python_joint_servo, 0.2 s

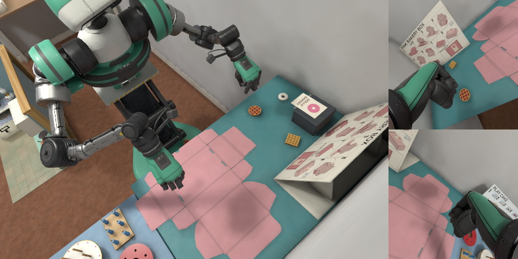R joints 70 30 -52 98 37 -91 48, 594 -102 958, 0 -1 -100, 100 0 0, 0, tips 21 45 81, 17 50 125, 6 43 75, -10 40 67, -22 39 61. L joints 11 42 10 129 39 -92 18, 455 320 911, 0 1 -100, -100 0 0, 0, tips 21 -44 81, 17 -48 124, 6 -44 74, -10 -40 66, -22 -38 59. Torso joints 224. Camera 921 -145 1633, -53 23 -82, 60 78 -17
right.servo_j([1.220, 0.529, -0.907, 1.716, 0.650, -1.588, 0.833])
right.gripper.move(0.000)
right.move_thumb(0.021, 0.045, 0.081)
right.move_index(0.017, 0.050, 0.125)
right.move_middle(0.006, 0.043, 0.075)
right.move_ring(-0.010, 0.040, 0.067)
right.move_little(-0.022, 0.039, 0.061)
left.servo_j([0.186, 0.730, 0.176, 2.253, 0.689, -1.597, 0.320])
left.gripper.move(0.000)
left.move_thumb(0.021, -0.044, 0.081)
left.move_index(0.017, -0.048, 0.124)
left.move_middle(0.006, -0.044, 0.074)
left.move_ring(-0.010, -0.040, 0.066)
left.move_little(-0.022, -0.038, 0.059)
torso.move(0.224)

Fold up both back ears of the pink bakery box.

right.servo_j([1.164, 0.594, -0.923, 1.704, 0.617, -1.513, 0.786])
right.move_thumb(0.021, 0.044, 0.081)
right.move_index(0.017, 0.048, 0.125)
right.move_ring(-0.010, 0.041, 0.066)
right.move_little(-0.022, 0.039, 0.060)
left.servo_j([0.380, 0.702, -0.099, 2.136, 0.542, -1.578, 0.388])
left.move_thumb(0.021, -0.044, 0.080)
left.move_index(0.017, -0.048, 0.125)
left.move_middle(0.006, -0.044, 0.075)
left.move_ring(-0.010, -0.040, 0.067)
